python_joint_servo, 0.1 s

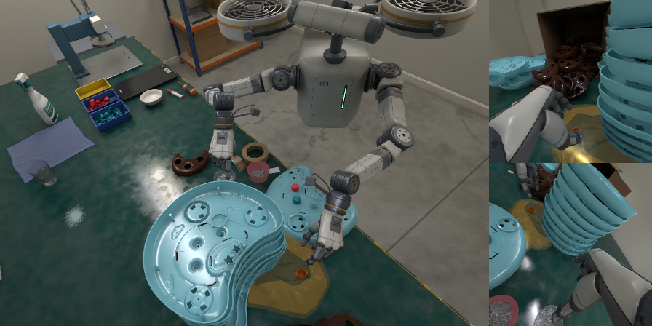R joints 21 77 4 118 73 -86 26, 412 -335 168, 0 0 -100, 100 0 0, 72, tips 15 -12 123, 15 105 124, 6 43 74, -10 40 66, -21 39 60. L joints 76 4 -67 53 38 -47 73, 672 -75 123, 25 -51 -82, -97 -18 -17, 29, tips 15 -16 124, 15 -77 125, 6 -44 75, -10 -40 66, -21 -39 59. Torso joints 467. Camera 1032 -115 904, -64 -18 -74, -15 98 -10
right.servo_j([0.374, 1.335, 0.071, 2.062, 1.273, -1.498, 0.460])
right.gripper.move(0.072)
right.move_thumb(0.015, -0.012, 0.123)
right.move_index(0.015, 0.105, 0.124)
right.move_middle(0.006, 0.043, 0.074)
right.move_ring(-0.010, 0.040, 0.066)
right.move_little(-0.021, 0.039, 0.060)
left.servo_j([1.320, 0.070, -1.164, 0.927, 0.669, -0.824, 1.269])
left.gripper.move(0.029)
left.move_thumb(0.015, -0.016, 0.124)
left.move_index(0.015, -0.077, 0.125)
left.move_middle(0.006, -0.044, 0.075)
left.move_ring(-0.010, -0.040, 0.066)
left.move_little(-0.021, -0.039, 0.059)
torso.move(0.467)

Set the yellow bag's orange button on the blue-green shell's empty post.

right.servo_j([0.416, 1.344, 0.045, 2.056, 1.286, -1.509, 0.461])
right.move_index(0.016, 0.106, 0.124)
right.move_little(-0.021, 0.038, 0.060)
left.servo_j([1.329, 0.070, -1.157, 0.930, 0.676, -0.836, 1.262])
left.move_thumb(0.015, -0.017, 0.124)
left.move_little(-0.020, -0.039, 0.059)
torso.move(0.440)
